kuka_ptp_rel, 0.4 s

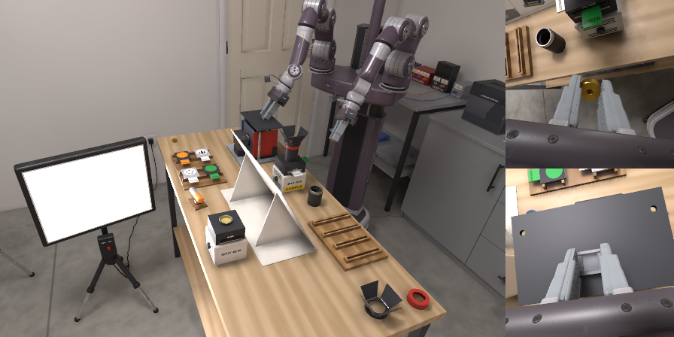R joints -9 22 35 100 -105 21 -41, 518 -199 203, 50 -28 -82, -50 -87 0, 28. L joints -9 -18 95 68 40 0 96, 482 124 187, 57 -8 -82, -68 -61 -41, 24. Torso joints 816. Base. Camera 1696 623 810, -68 -51 -53, -62 79 4

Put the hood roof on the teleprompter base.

R: PTP_REL {A1 2.29, A2 -3.52, A3 6.51, A4 -0.81, A5 -8.06, A6 -0.06, A7 6.37}
R: GRIP(0.1)
L: PTP_REL {A1 -0.01, A2 0.06, A3 -0.05, A4 0.00, A5 0.00, A6 -0.01, A7 0.00}
L: GRIP(0.5)
